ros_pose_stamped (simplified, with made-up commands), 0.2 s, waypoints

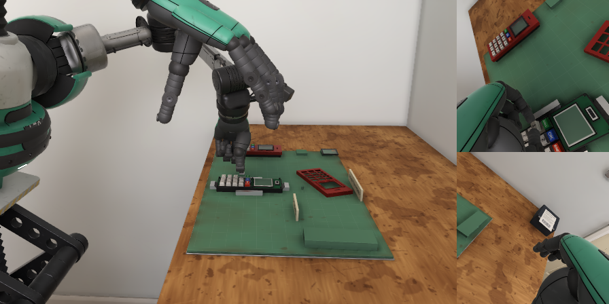R 496 -249 255, 0 0 -100, 100 0 0, 96, tips 15 -12 123, 21 106 124, 4 106 125, -13 107 122, -28 104 102. L 506 160 29, 0 -24 -97, 4 -97 24, 2, tips 18 -34 106, 18 -57 108, 6 -44 67, -10 -42 60, -21 -40 54. Base. Camera 540 -726 365, -6 95 -31, 100 7 0
right_pose: {position: {x: 0.4963, y: -0.2489, z: 0.2554}, orientation: {x: -0.707, y: -0.707, z: 0.000, w: 0.001}}
right_gripper: {position: 0.0960}
right_thumb: {thumb_x: 0.0149, thumb_y: -0.0120, thumb_z: 0.1231}
right_index: {index_x: 0.0211, index_y: 0.1056, index_z: 0.1242}
right_middle: {middle_x: 0.0039, middle_y: 0.1063, middle_z: 0.1253}
right_ring: {ring_x: -0.0125, ring_y: 0.1067, ring_z: 0.1216}
right_little: {little_x: -0.0282, little_y: 0.1044, little_z: 0.1022}
left_pose: {position: {x: 0.5058, y: 0.1595, z: 0.0286}, orientation: {x: 0.993, y: 0.019, z: 0.000, w: 0.121}}
left_gripper: {position: 0.0019}
left_thumb: {thumb_x: 0.0176, thumb_y: -0.0337, thumb_z: 0.1063}
left_index: {index_x: 0.0183, index_y: -0.0575, index_z: 0.1083}
left_middle: {middle_x: 0.0063, middle_y: -0.0437, middle_z: 0.0666}
left_ring: {ring_x: -0.0099, ring_y: -0.0417, ring_z: 0.0595}
left_little: {little_x: -0.0215, little_y: -0.0403, little_z: 0.0538}
base: {forward: 0.0000, left: 0.0000, turn_left: 0.000}

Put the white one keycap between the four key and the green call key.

left_pose: {position: {x: 0.5064, y: 0.1593, z: 0.0281}, orientation: {x: 0.992, y: 0.021, z: 0.000, w: 0.123}}
left_gripper: {position: 0.0002}
left_thumb: {thumb_x: 0.0176, thumb_y: -0.0357, thumb_z: 0.1051}
left_index: {index_x: 0.0188, index_y: -0.0543, index_z: 0.1068}
left_middle: {middle_x: 0.0063, middle_y: -0.0437, middle_z: 0.0670}
left_ring: {ring_x: -0.0100, ring_y: -0.0412, ring_z: 0.0600}
left_little: {little_x: -0.0213, little_y: -0.0406, little_z: 0.0540}
base: {forward: 0.0000, left: -0.0001, turn_left: 0.000}
